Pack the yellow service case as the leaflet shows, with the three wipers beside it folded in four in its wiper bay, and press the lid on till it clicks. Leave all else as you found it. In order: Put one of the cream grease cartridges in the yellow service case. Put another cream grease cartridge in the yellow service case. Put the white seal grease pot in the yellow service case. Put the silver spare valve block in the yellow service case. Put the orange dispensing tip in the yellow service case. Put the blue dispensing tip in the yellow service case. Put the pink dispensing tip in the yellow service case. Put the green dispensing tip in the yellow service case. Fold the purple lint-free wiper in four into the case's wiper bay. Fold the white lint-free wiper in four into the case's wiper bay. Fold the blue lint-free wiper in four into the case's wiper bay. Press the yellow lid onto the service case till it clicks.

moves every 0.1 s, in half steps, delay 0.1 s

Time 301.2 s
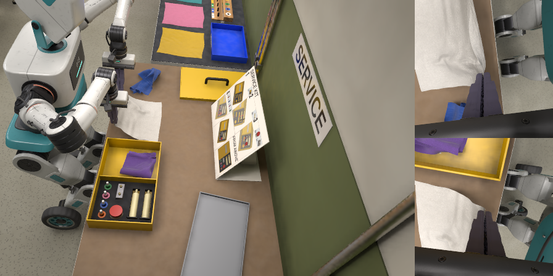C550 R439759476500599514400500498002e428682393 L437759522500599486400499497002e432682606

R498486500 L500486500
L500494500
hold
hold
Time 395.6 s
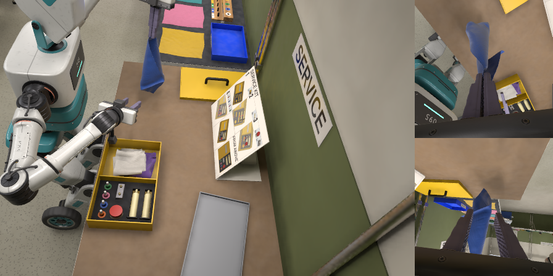C550 R459736483521547586403500523041e396716369 L471695534491597476594500465002e424663592

hold
hold
hold
hold
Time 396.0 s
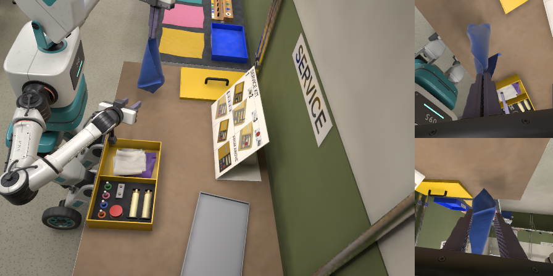C550 R459736483521547586403500523041e396716369 L471695534491597476594500465002e424663592

hold
hold
hold
hold
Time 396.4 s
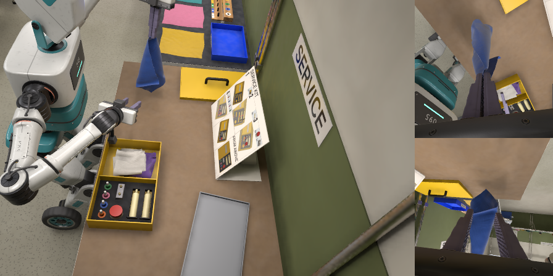C550 R459736483521547586403500523041e396716369 L471695534491597476594500465002e424663592

hold
hold
hold
hold
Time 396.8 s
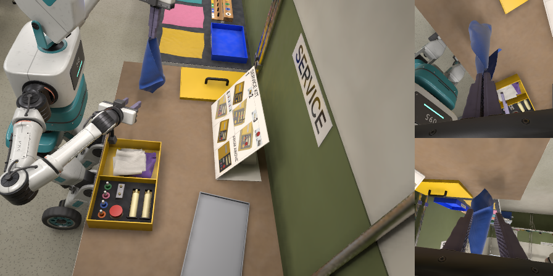C550 R459736483521547586403500523041e396716369 L471695534491597476594500465002e424663592

hold
hold
hold
hold
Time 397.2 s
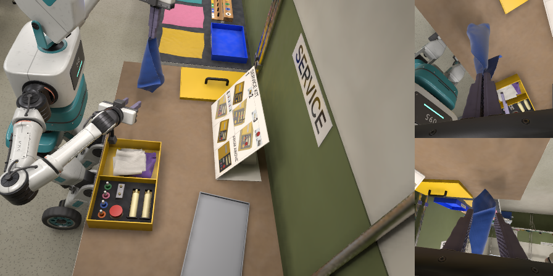C550 R459736483521547586403500523041e396716369 L471695534491597476594500465002e424663592

hold
hold
hold
hold
